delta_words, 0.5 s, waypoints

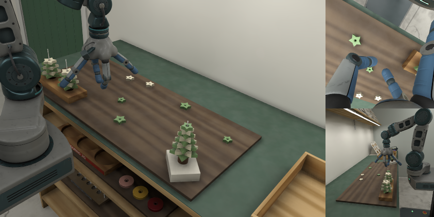R -174 511 933, 0 100 0, -49 -1 87, 21, tips 0 -20 158, 124 0 138, 0 20 157, -124 0 138. Base. Camera 639, 3 54 84, 100 -6 0

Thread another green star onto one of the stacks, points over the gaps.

R right 75 down 80 near 58 cw 11 open 1t500500500i500500500m500500500r500500500 B500500500
